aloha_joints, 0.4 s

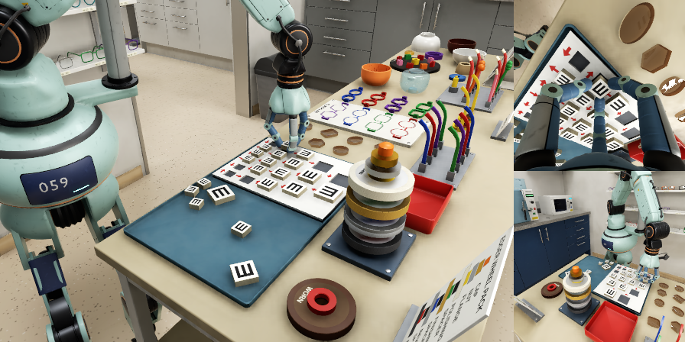R joints -61 46 92 -11 39 36, 239 489 32, 0 0 -100, 83 56 0, 28, tips 0 -21 146, 20 12 146, -19 11 146. Torso joints 275. Base. Camera 905 -59 485, -70 48 -52, 57 82 -2
[-1.071, 0.808, 1.597, -0.196, 0.678, 0.631, 0.19, 0.000, -0.021, 0.146, 0.020, 0.012, 0.146, -0.019, 0.011, 0.146, 0.275, 0.000, 0.000, 0.000]

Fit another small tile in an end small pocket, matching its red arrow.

[-1.071, 0.816, 1.597, -0.198, 0.671, 0.632, 0.09, 0.000, -0.017, 0.144, 0.014, 0.009, 0.144, -0.013, 0.008, 0.144, 0.275, 0.000, 0.000, 0.000]
